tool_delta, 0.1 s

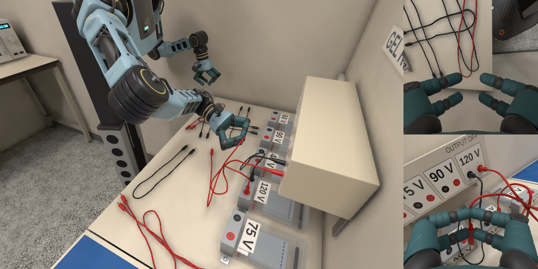R 128 404 461, 68 28 -68, -73 37 -58, 0, tips 19 -5 107, 19 6 108, -19 10 106, -19 -10 106. L 28 448 960, 21 97 -11, -81 24 54, 24, tips 19 20 109, 19 -20 109, -19 -20 109, -19 21 109. Base. Camera 580, -1 63 78, 100 2 0

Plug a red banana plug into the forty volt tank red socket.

R489467529509529473500t500514485i500479476m500479479r500520479 L500500500t500500500i500500500m500500500r500500500 B500500500
